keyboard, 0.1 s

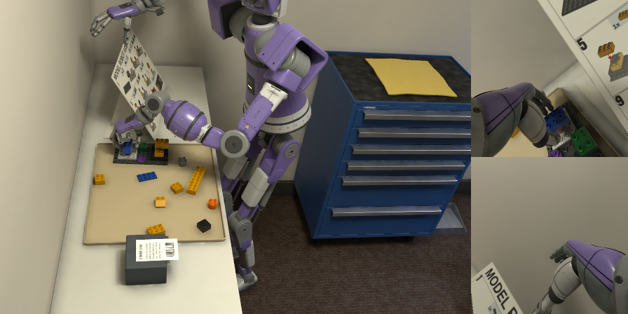R -356 784 1610, -35 92 -19, -82 -39 -42, 96, tips 15 -12 123, 21 106 124, 4 106 125, -13 107 122. L -266 1074 1382, -1 100 0, 100 1 4, 43, tips 14 -17 124, 24 -76 125, 6 -75 125, -10 -42 59. Base. Camera 1990, 7 62 78, 99 -11 0

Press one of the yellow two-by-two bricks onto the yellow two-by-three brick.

L> z3 thumb 0 -1 0 ring 0 0 2
